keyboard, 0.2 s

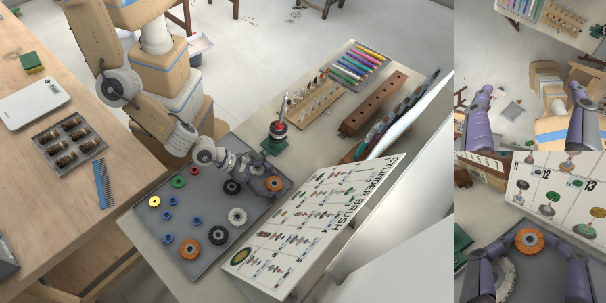R 141 788 411, 85 50 -15, -17 0 -98, 50, tips 0 -34 146, 0 33 146. L 197 325 1036, 0 100 0, -37 0 -93, 126, tips 0 75 146, 0 -74 147. Base. Camera 804, 0 83 55, 100 -1 0

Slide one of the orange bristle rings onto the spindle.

R> x16 thumb 0 3 -1 index 0 -3 0
